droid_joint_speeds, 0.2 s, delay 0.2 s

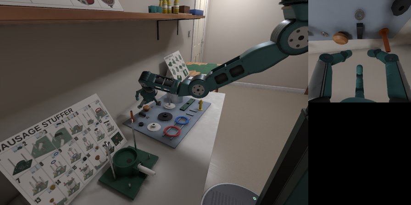R joints -6 48 52 -37 -94 -35, 722 -33 960, 63 -13 -77, 56 76 32, 46, tips 0 -31 152, 27 16 153, -27 16 153. Torso joints 719. Base. Camera 238 673 1414, 42 -77 -47, -89 -46 -5

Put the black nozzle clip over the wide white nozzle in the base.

[0.00, 0.00, 0.04, 0.00, -0.03, -0.02, 0.69, 0.000, 0.000, 0.000, 0.000, 0.000, 0.000, 0.000, 0.000, 0.000, -0.080, 0.000, 0.000, 0.00]
